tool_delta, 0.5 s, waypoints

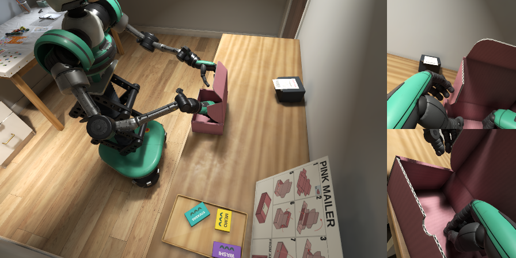R 41 775 679, 17 98 7, 90 -18 41, 0, tips 13 48 121, 21 50 126, 3 49 124, -13 51 122, -28 53 109. L 63 664 806, 25 54 -81, -96 23 -14, 48, tips 15 -16 124, 20 -81 125, 4 -78 125, -12 -78 121, -27 -80 109. Base. Camera 1591, -4 79 62, 100 6 0

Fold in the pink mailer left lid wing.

R499495511502500500501t501494500i501501500m500500501r500501500l500501500 L537488562534500500497t499501500i501507500m500499500l500500500 B500500500
